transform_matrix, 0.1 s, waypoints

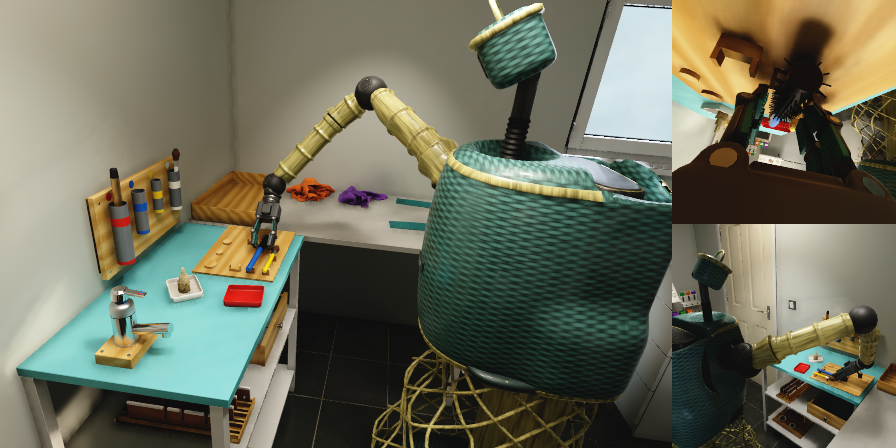R 683 -418 54, 4 71 -70, -100 5 0, 46. Base. Camera 380 900 731, 3 -91 -40, -100 -7 7
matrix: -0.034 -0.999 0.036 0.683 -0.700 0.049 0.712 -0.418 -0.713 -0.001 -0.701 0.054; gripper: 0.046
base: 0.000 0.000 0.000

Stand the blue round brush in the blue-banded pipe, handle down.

matrix: 0.173 -0.984 0.040 0.709 -0.760 -0.108 0.641 -0.405 -0.626 -0.141 -0.767 0.116; gripper: 0.037
